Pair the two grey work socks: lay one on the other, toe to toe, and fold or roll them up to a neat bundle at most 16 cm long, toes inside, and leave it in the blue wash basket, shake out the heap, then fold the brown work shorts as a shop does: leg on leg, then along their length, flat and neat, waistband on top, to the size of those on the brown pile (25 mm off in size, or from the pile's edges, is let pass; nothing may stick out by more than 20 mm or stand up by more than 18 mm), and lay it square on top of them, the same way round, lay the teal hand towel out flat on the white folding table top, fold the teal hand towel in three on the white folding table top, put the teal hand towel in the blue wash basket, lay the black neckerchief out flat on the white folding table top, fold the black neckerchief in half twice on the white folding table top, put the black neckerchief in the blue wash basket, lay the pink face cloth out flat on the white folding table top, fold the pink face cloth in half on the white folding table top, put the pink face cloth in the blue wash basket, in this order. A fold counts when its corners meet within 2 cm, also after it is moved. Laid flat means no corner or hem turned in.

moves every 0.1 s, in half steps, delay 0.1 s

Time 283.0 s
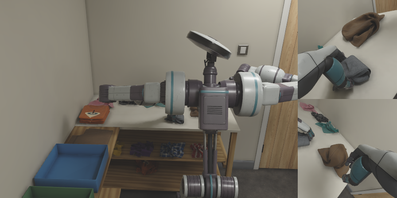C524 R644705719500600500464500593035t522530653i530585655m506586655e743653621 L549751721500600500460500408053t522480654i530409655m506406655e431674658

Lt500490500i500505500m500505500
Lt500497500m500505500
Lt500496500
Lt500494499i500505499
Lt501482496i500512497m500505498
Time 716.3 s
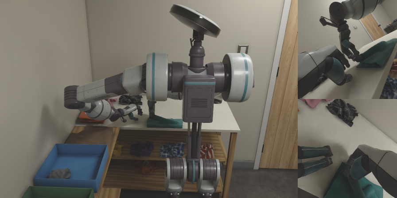C524 R504745721498593462506538592000t522548652i529568654m506566653e604677660 L477745719544577546447564445026t521465653i530419654m506419655e394655601

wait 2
Rt503526489i500482492m500494497
Rt501509496i501497498m499505500
Rt500487500i501515500m500515500
Rt499477501i501519500m500521501
Rt500475501i500522500m500521501
Rt500486501i500512501m500512501
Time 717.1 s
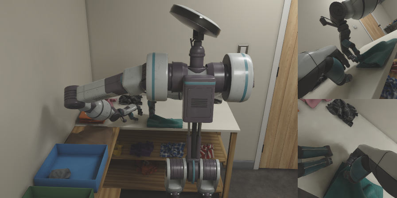C524 R504745721498593462506538592031t521532653i530583654m506583654e604677660 L477745719544577546447564445026t521465653i530419654m506419655e394655601

Rt500496500i500504500m500504500
Rt500501500
R500498504504500500500i500499500
R501496512508500501500
R502496520512500501500
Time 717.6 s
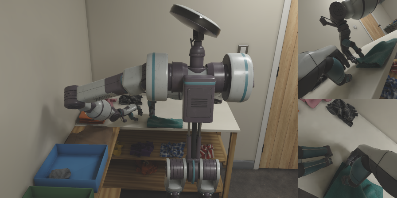C524 R504745722498593464506536593046t522525653i530591654m506591654e604677660 L477745719544577546447564445026t521465653i530419654m506419655e394655601

R502498526510500501500
R500498526508500499500
R500494526510500499500e497486508
R502490524512500499500
R504486524512500499500
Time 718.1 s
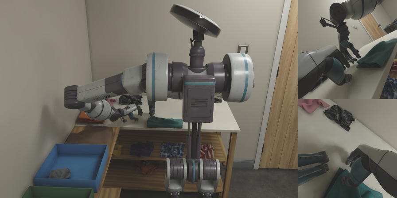C524 R504744729498596472506528596045t522525653i530591654m506591654e604674662 L477745719544577546447564445026t521465653i530419654m506419655e394655601

R507486517510500499500
R511480509508498501500
R520470502508496501500
R528460497510494501500
R539460495512492499500
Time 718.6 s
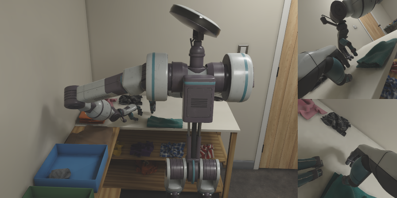C524 R507738732499598481505519598045t522525653i530591654m506591654e611673662 L477745719544577546447564445026t521465653i530419654m506419655e394655601

R551472492510488499500e568490500
R557490489506484501500e575492495
R562498485504482500500e579496489
R562500477502482500500e582500485
R565502468502482500500e584500479
